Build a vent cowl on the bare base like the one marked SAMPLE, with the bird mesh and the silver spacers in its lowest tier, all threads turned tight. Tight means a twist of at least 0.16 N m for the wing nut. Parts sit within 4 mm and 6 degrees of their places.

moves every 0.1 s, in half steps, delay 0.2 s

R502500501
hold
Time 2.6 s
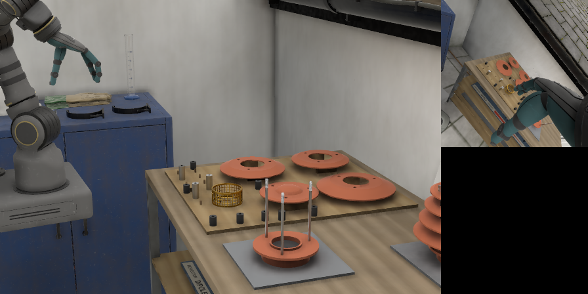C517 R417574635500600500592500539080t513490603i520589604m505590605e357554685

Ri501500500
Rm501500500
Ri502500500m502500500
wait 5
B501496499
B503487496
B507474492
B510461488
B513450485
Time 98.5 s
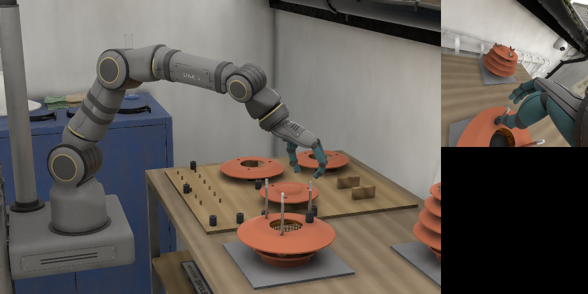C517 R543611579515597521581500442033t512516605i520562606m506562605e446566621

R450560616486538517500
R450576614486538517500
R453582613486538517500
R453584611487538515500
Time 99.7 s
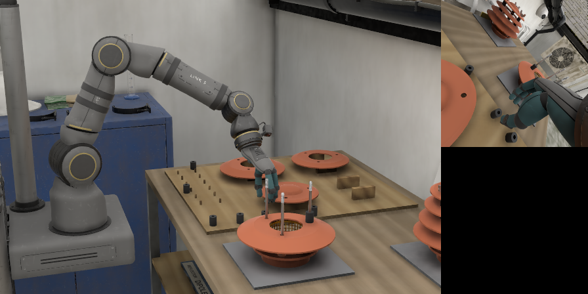C517 R525641620501600500545500410033t512516605i520562606m506562605e438562643

hold
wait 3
R503518499t500506500i500494500m500495500
R502534501
R502548501499498502500m500495500
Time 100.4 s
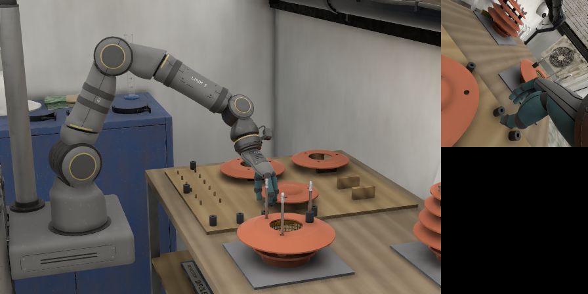C517 R525643620500600500544500410033t512516605i520562606m506562605e439563643

R500546500t501506498i500497499m500498499
R500534500t500501500i500499500m500499500
hold
hold
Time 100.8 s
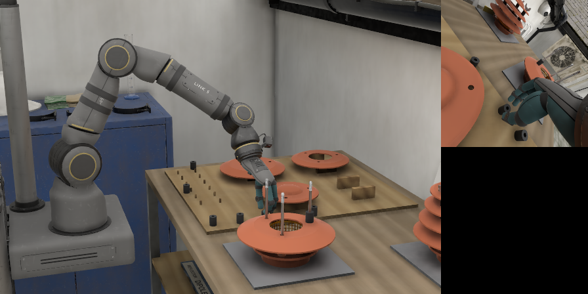C517 R525649620500600500545500410021t513523605i520556606m506557605e442564645

Rt500499500
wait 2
Rt500507500i498496500m498496501
hold
Rt501507500i499496500m498496501
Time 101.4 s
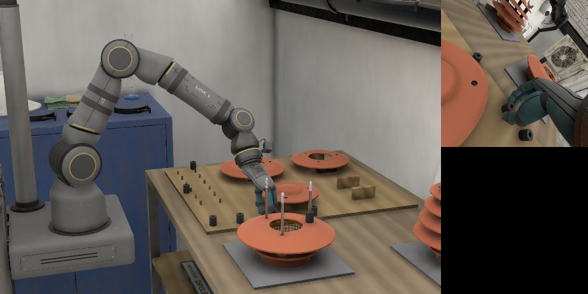C517 R525651620500600500545500411021t513522605i520556606m506556605e443565645

Rt501506500i500496500m499494499
Rt501510498
Rt501512497
Rt501513496i499495499m501496498
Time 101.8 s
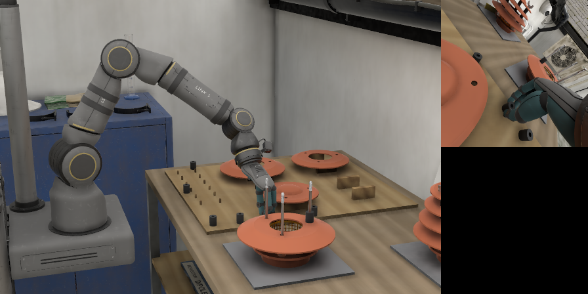C517 R525651620500600500545500411012t513528605i518553606m503552606e443565645

Rt501512496m501494498
hold
Rt500511497m501494498
hold
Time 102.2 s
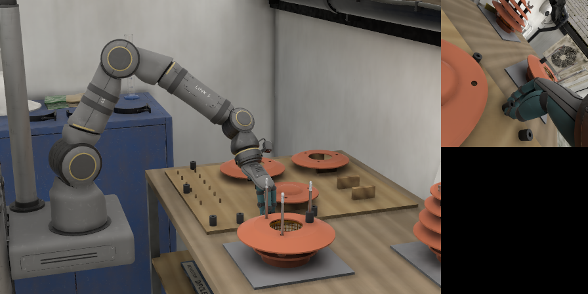C517 R525651620500600500545500411008t513531605i518555607m504549605e443565645

hold
Rt498501499m499499499
hold
R501498498t497500499
